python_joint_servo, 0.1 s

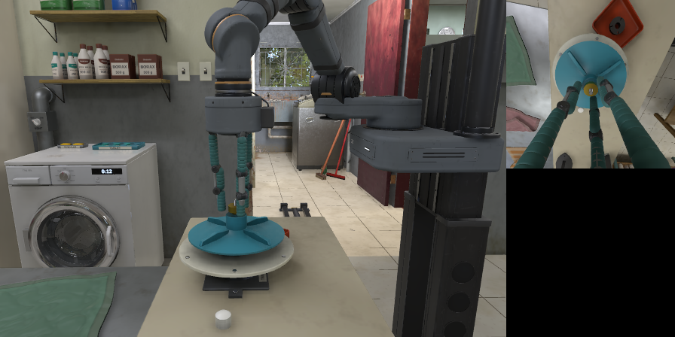R joints 3 -55 39 90 -17 61 -106, 468 317 139, 0 -1 -100, -61 -79 1, 38. Torso joints 813. Camera 435 942 350, 0 -98 -22, -100 0 -1
arm.servo_j([0.046, -0.957, 0.679, 1.562, -0.288, 1.063, -1.854])
arm.gripper.move(0.038)
torso.move(0.813)

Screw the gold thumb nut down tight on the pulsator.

arm.servo_j([0.050, -0.968, 0.680, 1.563, -0.292, 1.059, -2.326])
